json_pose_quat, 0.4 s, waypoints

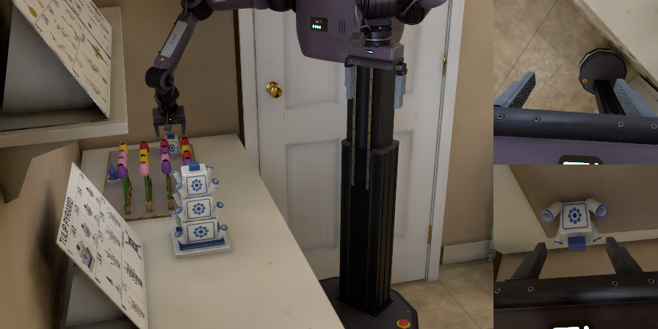R 249 -619 110, -36 -44 -83, 77 -63 0, 82. L 445 334 453, 0 0 -100, 0 -100 0, 110. Base. Camera 1561 990 852, -67 -63 -40, -67 74 -5
{"right": {"position": [0.249, -0.619, 0.110], "rotation": [0.126, 0.863, 0.410, -0.267], "gripper": 0.082}, "left": {"position": [0.445, 0.334, 0.453], "rotation": [0.000, 1.000, 0.000, -0.001], "gripper": 0.110}, "base": [0.000, 0.000, 0.000]}

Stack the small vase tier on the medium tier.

{"right": {"position": [0.229, -0.644, 0.060], "rotation": [0.130, 0.862, 0.411, -0.266], "gripper": 0.042}, "left": {"position": [0.445, 0.333, 0.453]}}
